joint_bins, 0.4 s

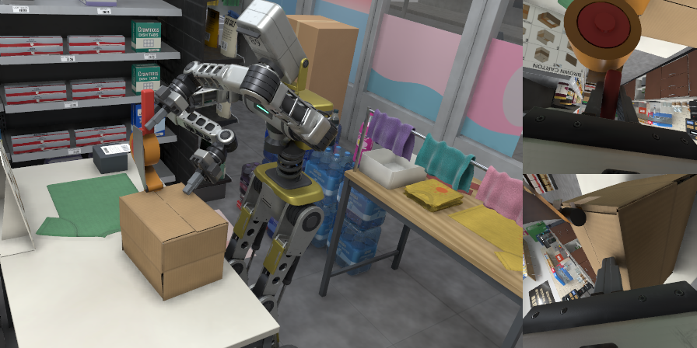R joints 82 9 -103 122 -161 87 16, 403 81 218, 77 32 -56, -57 -7 -82, 0. L joints 126 7 -105 100 -106 83 99, 498 -14 408, 76 12 -64, -12 99 4, 22. Torso joints 451. Base. Camera 942 1235 956, -51 -73 -46, -85 52 12

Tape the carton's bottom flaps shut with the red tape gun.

128 128 128 128 128 128 128 0 129 145 129 144 124 123 133 0 128 128 128 128
